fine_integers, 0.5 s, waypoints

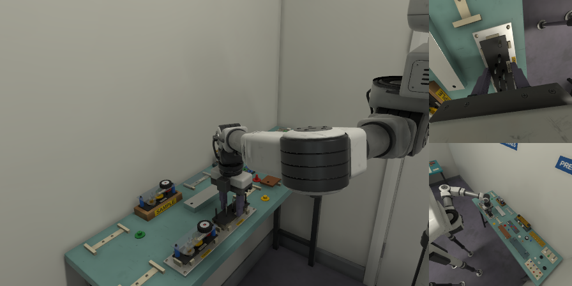R 590 162 841, 0 0 -100, -100 1 0, 45. Base. Camera 160 734 1347, 60 -70 -39, -78 -63 -5
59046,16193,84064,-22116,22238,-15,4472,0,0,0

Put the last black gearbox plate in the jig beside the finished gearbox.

59037,16181,82876,-22130,22232,-15,3472,46,0,0
